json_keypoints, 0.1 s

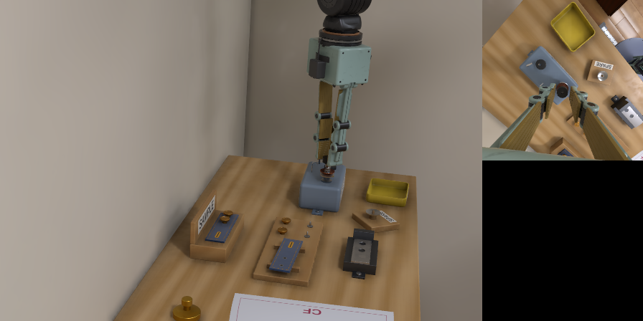R 512 -426 980, 0 0 -100, -62 78 0, 34. Camera 417 1122 1507, 17 -92 -34, -98 -20 5
{"arm": {"points": [511.5, -425.8, 1100.0, 528.8, -447.4, 980.2, 495.0, -404.9, 979.9]}}

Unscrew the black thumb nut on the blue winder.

{"arm": {"points": [512.1, -426.0, 1100.6, 520.8, -452.3, 980.7, 504.0, -400.6, 980.5]}}
